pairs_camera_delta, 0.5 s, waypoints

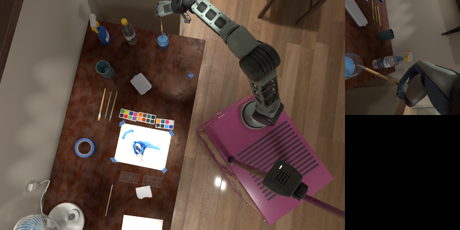R -67 -531 1039, -35 -36 86, -91 35 -23, 0, tips 15 30 90, 16 43 92, 6 37 57, -8 34 51, -18 33 47. Camera 1196, 0 -9 -100

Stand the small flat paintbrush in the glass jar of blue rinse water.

position x=+2 y=+20 z=+61 thumb thumb_x=+0 thumb_y=+3 thumb_z=-1 index index_x=+1 index_y=-4 index_z=-2 middle middle_x=+0 middle_y=+0 middle_z=+0 ring ring_x=+0 ring_y=+0 ring_z=+0 little little_x=+0 little_y=+0 little_z=+0
